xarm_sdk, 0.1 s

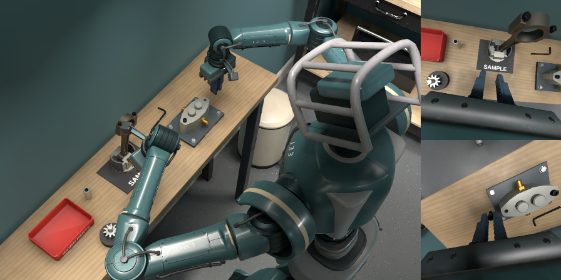R 518 -144 106, 1 0 -100, 9 100 0, 12. L 466 233 157, 47 1 -88, 1 -100 0, 22. Base. Camera -155 707 1320, 37 -46 -81, -74 -67 4
right.set_servo_cartesian([517.7, -143.7, 105.6, 179.8, 0.3, 175.1])
right.set_gripper_position(89)
left.set_servo_cartesian([466.3, 232.5, 156.5, -179.9, -28.2, 0.8])
left.set_gripper_position(172)
base.move(0.0, 0.0, 0.0)

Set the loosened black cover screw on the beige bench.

right.set_servo_cartesian([509.7, -163.4, 100.9, 179.6, 0.1, 152.2])
right.set_gripper_position(0)
left.set_servo_cartesian([466.4, 232.6, 156.5, -179.9, -28.2, 0.8])
base.move(0.1, 0.0, 0.0)
